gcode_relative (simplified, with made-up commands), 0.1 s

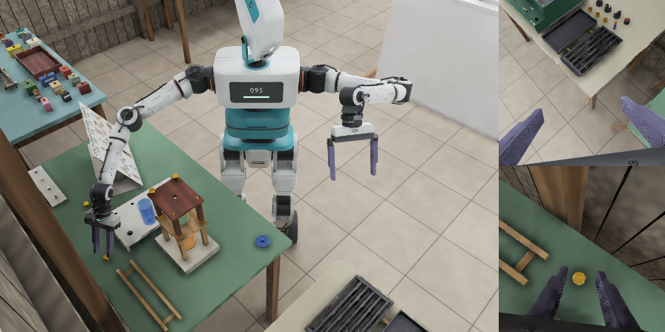R 588 -594 780, 41 -13 -90, -29 -96 0, 47. L 491 331 1130, 49 9 -87, 17 -98 0, 128. Base. Camera 1415 47 2112, -70 -5 -72, -4 100 -3

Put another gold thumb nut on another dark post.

T1 G91 G1 X0.4 Y1.0 Z-10.0
